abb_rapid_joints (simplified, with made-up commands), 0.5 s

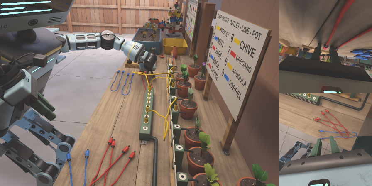R joints 125 84 -56 128 107 -92 14, 402 -344 1066, 39 25 -89, 55 -83 1, 27. L joints 125 37 -123 53 73 -92 -53, 600 542 816, -21 68 -70, -95 -31 -1, 28. Torso joints 341. Base. Camera 691 -724 1370, -9 86 -50, 99 11 2
T_ROB_R: MoveAbsJ [125.3,84.2,-56.2,127.7,107.5,-92.3,14.3], v10, fine, tool0;
T_ROB_R: g_MoveTo 27.4;
T_ROB_L: MoveAbsJ [124.7,36.7,-123.1,53.4,73.3,-92.4,-53.2], v10, fine, tool0;
T_ROB_L: g_MoveTo 27.8;
Set_torso [340.7];
Set_base [0.0,0.0,0.0];

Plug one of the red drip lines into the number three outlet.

T_ROB_R: MoveAbsJ [125.3,84.1,-56.2,127.6,107.5,-92.4,14.3], v10, fine, tool0;
T_ROB_L: MoveAbsJ [124.6,36.7,-122.9,53.2,73.5,-92.3,-53.6], v10, fine, tool0;
T_ROB_L: g_MoveTo 0.0;
Set_base [0.0,0.2,0.0];
